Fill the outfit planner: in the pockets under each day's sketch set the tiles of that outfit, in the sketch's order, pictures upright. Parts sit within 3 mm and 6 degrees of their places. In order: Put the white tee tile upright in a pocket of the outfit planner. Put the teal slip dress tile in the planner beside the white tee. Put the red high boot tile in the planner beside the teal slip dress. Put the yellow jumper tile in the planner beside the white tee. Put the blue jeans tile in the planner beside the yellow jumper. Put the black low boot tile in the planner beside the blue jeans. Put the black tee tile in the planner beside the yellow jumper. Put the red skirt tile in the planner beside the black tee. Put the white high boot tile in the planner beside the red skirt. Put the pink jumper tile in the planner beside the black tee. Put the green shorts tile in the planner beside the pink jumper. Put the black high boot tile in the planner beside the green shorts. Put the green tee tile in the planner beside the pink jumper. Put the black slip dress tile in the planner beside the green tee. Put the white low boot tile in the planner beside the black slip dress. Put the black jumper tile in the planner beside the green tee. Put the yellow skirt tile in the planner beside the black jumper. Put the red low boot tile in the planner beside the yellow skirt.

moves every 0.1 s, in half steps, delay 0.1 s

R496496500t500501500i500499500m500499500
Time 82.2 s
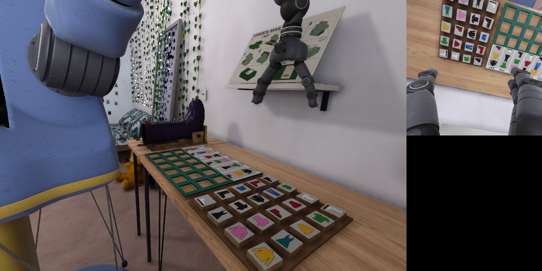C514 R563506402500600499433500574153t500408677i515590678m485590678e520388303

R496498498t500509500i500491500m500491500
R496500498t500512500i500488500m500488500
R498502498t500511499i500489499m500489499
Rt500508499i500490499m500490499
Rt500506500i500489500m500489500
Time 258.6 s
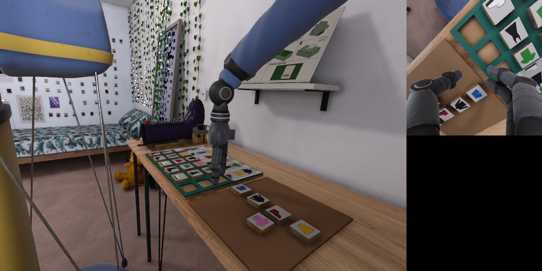C514 R517568390499600500526500596052t500462676i515537678m485537678e562433305

R576496460500538498500e477470429
R574498462500538498500e479470437
R572500463500540500500
R563502467500538500500
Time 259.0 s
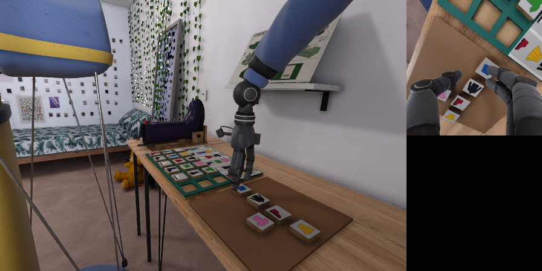C514 R534568382499600500553501584052t500462676i515537678m485537678e558427292

R553504471500538498500
R539510478500538498500
R525516485500538500500
R512516493500534500500
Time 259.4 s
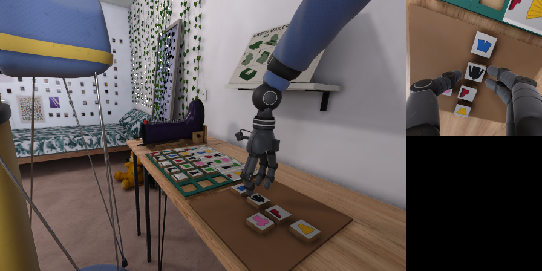C514 R543571376499600500576501565052t500462676i515537678m485537678e555426286

R502510500500528498500
R498504502500516498500
R496500500
hold
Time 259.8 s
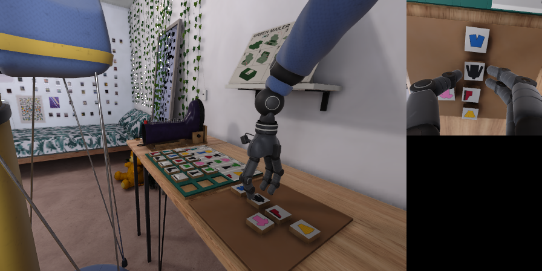C514 R544573376500600500584500555052t500462676i515537678m485537678e555428287

hold
R496504500500502500500
R498512500
R498518500e504502510
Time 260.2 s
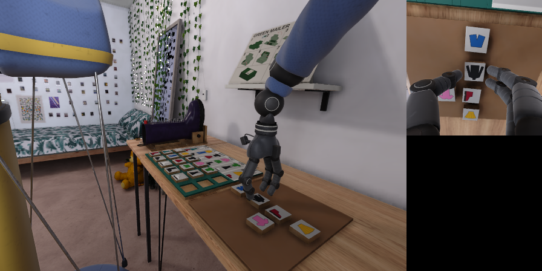C514 R544575376500600500584500554052t500462676i515537678m485537678e555428287

R498520500
R498516502
R496510500
R496504500
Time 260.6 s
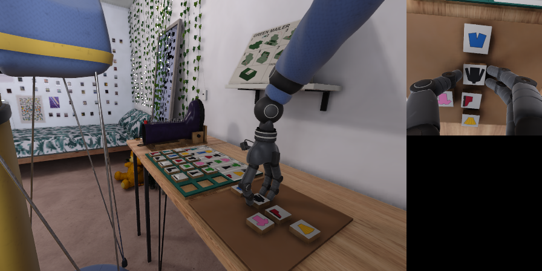C514 R544579376500600500584501554052t500462676i515537678m485537678e556429289

hold
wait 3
R498496500
R498494500
hold
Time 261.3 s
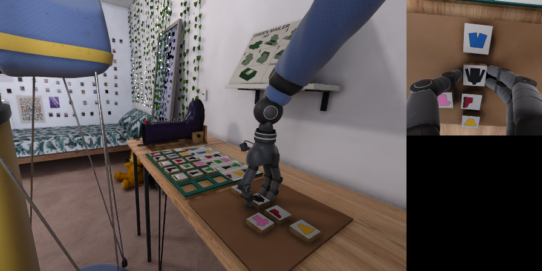C514 R544579376500600500584500554052t500462676i515537678m485537678e556429289

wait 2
Rt500504500i500496500m500495500
hold
Rt500504500i500496500
Ri500498500m500498500
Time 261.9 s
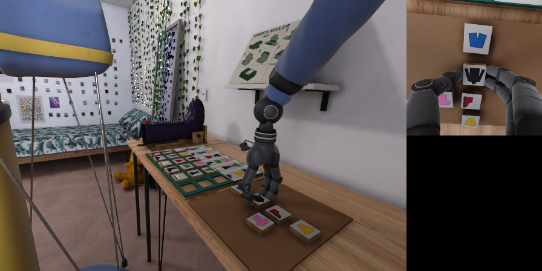C514 R544579376500600500584500554046t500465676i515534678m485534678e556429289

Rt500511497i500492498m500492498
Rt500519494i500486496m500486496
R498490500t500521493i500484496m500483496
R498476500t500521494i500484496m500483496
R498470500500494500500t500521494
R498476500500480500500i500484496
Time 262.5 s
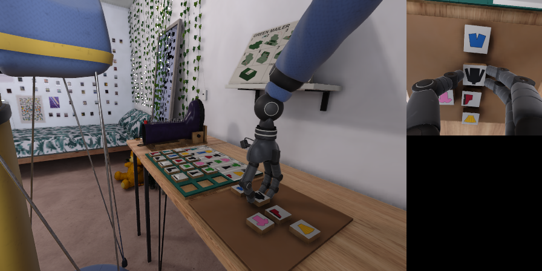C514 R544575376500600500583500556044t500467676i515533677m485533678e555428288

R494482504500470500500
R490478510500464500500
R485474519500462500500
R477474529498462498500
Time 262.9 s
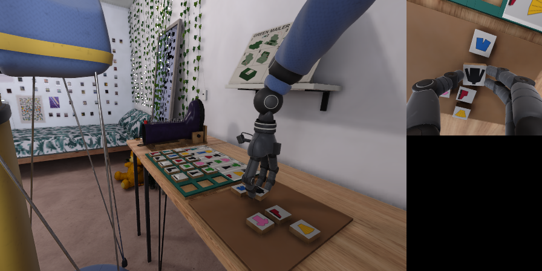C514 R542571378500600500566500575044t500467676i515533677m485533678e556427288

R470480539498462498500e520500535
R462484548500462500500e520506547
R460490552500462500500e522508551
R458494552500462500500
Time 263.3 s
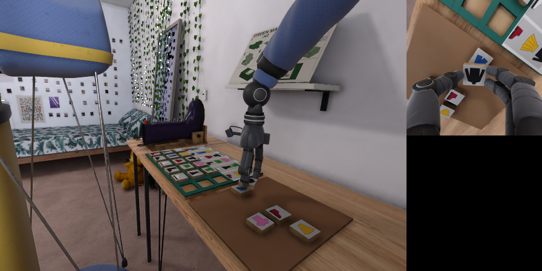C514 R535568388500600500542500591044t500467676i515533677m485533678e560428298

R459496554500460500500
R457496554498460500500
R459498554500462500500
R460500552500462500500e517512563
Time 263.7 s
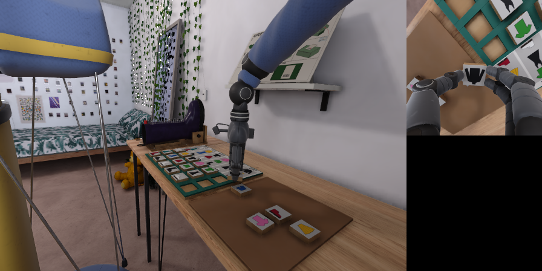C514 R527568400500600500513500599044t500467676i515533677m485533678e565432313

R462502548500462500500e515510561
R466502544500462500500e511512556
R470506535500462500500e508510546
R475510529500462500500
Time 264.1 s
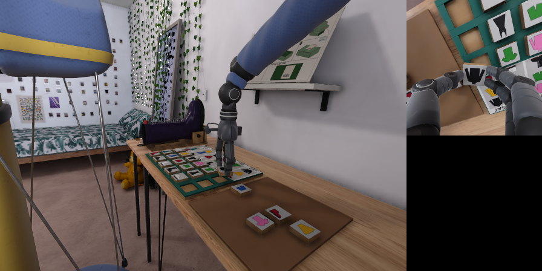C514 R520569409500600500484500599044t500467676i515533677m485533678e568434327

R483514521500462500500
R490516508500462500500
R496514502502462500500
R498510500502466500500
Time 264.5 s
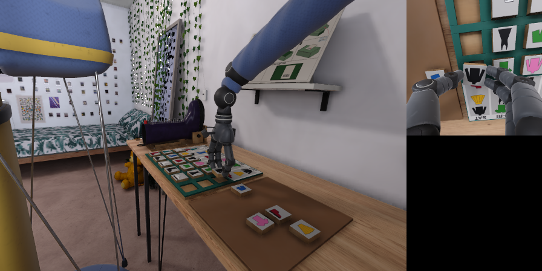C514 R518573412500600500456500590044t500467676i515533677m485533678e569436331

R498504500500476500500
hold
hold
hold
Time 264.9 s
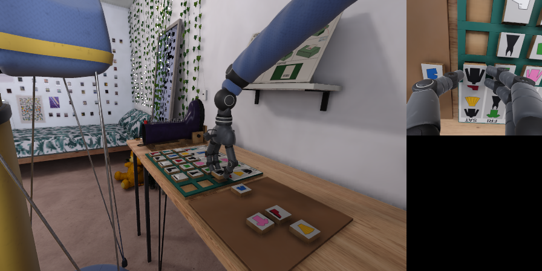C514 R518574412499600500447500584044t500467676i515533677m485533678e569437331

R498502500
R496506500
R496508500
R498506500
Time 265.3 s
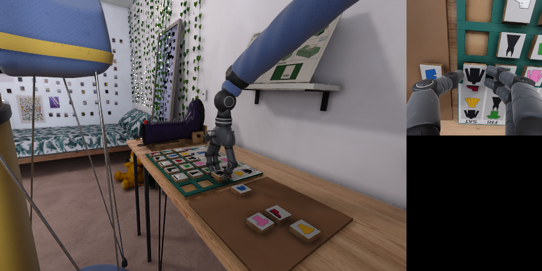C514 R518576412499600500447500585044t500467676i515533677m485533678e568438332

R498506500
R498506500
R498504500
R498502500
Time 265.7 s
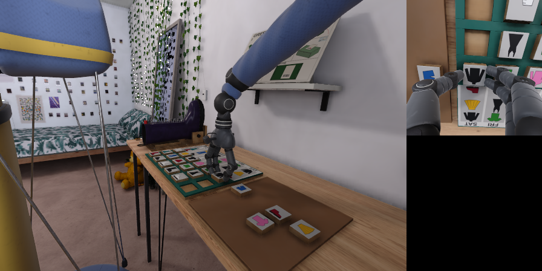C514 R518577412499600500447500585044t500467676i515533677m485533678e568439332

hold
R496498500500498498500
R496498500
R498498500500500500500
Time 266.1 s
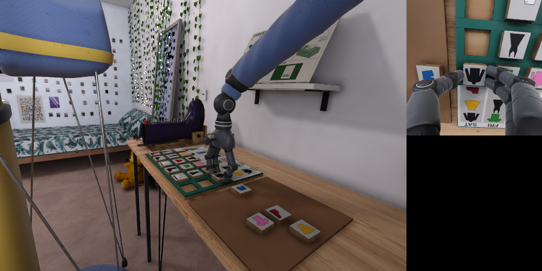C514 R518578412500600500446500584044t500467676i515533677m485533678e568439332

R498498500
Rt500516496i500488498m500487497e502494498
Rt500505499i500496499m500496499
Rt500499500i500501500m500501500
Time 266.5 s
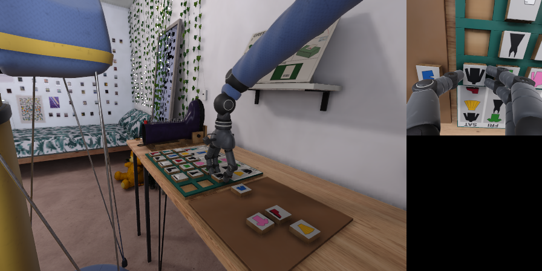C514 R518578412500600500446500584045t500466676i515534678m485533678e568438332

Rt500498500i500502500m500502500
Rm500502500
Ri500501500m500501500
R498496500
R498484500
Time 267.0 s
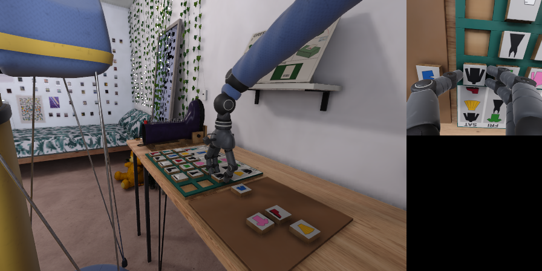C514 R518578412500600500446500584049t500464676i515536678m485536678e568438332

R498472500500498500500t500499500
R500470498500490500500t500498500
R502474492498478500500m500501500
R513474475498468500500
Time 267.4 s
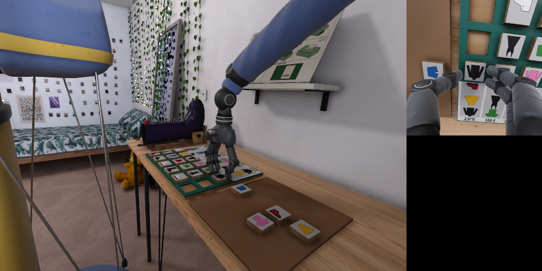C514 R519572412500600500439500580051t500463676i515536678m485536678e569435331

R526474459500464498500
R537480440500462498500e488468416
R545488428500462500500e481466405
R550492424500462500500e475468399
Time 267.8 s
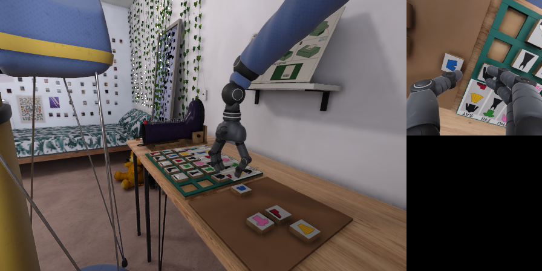C514 R527568400500600500420500559052t500462676i515536678m485536678e566428315

R552496421500462500500e469472401
R550496422500462500500
R552496421498460498500
R552498421500460498500
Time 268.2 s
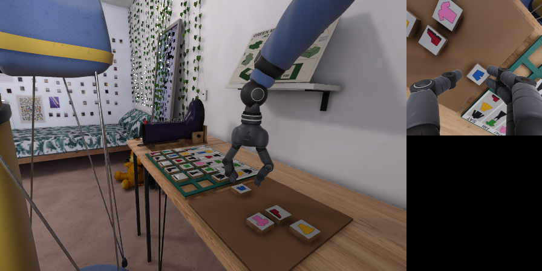C514 R538568382500600500406500533052t500462676i515536678m485537678e559423294

R550498422500462500500
R550498420498462500500
R552496421500462498500
R552496423500462498500
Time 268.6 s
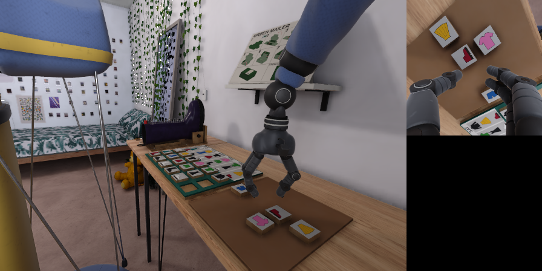C514 R550568364499600500400499505052t500462676i515536678m485537678e550419276

R548498424500460498500
R545502430500460498500
R539504438498462498500
R530510455498462498500
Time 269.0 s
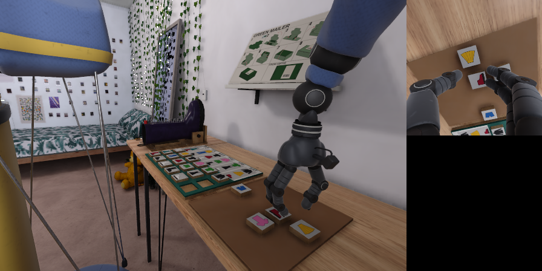C514 R560569349500600500403500475052t500462676i515536678m485537678e542417265

R521514469500462500500
R509516484500466500500
R500514494500474498500e508498510
R498506500500486498500e509496512
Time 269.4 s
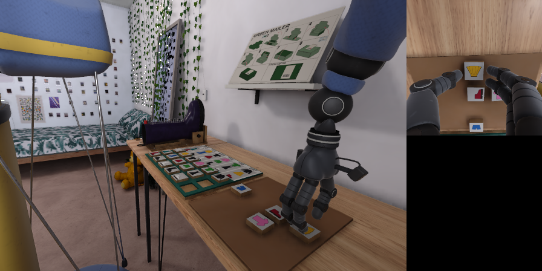C514 R563573344499600500412499452052t500462676i515536678m485537678e542416265

R498498502
hold
R496496500500500500500
R498498500
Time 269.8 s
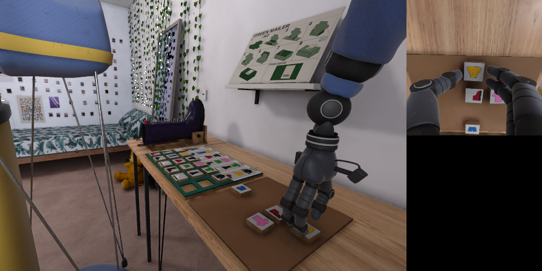C514 R563573345500600500413500450052t500462676i515536678m485537678e542416265

R498504502
R496510502
R496516502
R496520500
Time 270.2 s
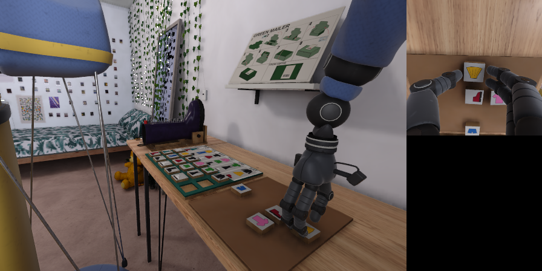C514 R563576345500600500413500450052t500462676i515536678m485537678e543417267

R498516500
R498508500
R498502500
hold
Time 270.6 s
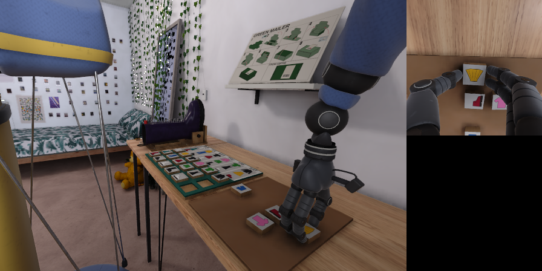C514 R563579345500600500413500450052t500462676i515536678m485537678e544418268

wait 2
Rt500504500i500496500m500495500
hold
Rt500504500i500496500
Ri500498500m500498500
